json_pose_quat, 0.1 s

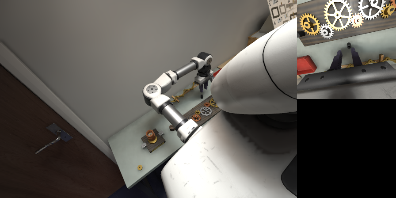R 592 -359 82, 0 0 -100, 5 100 0, 29. Base. Camera 148 202 746, 68 -26 -68, -56 -79 -26
{"arm": {"position": [0.592, -0.359, 0.082], "rotation": [0.002, -0.024, -1.000, 0.000], "gripper": 0.029}, "base": [0.000, 0.000, 0.000]}

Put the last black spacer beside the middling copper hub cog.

{"arm": {"position": [0.597, -0.350, 0.057], "rotation": [0.002, -0.024, -1.000, -0.002]}}
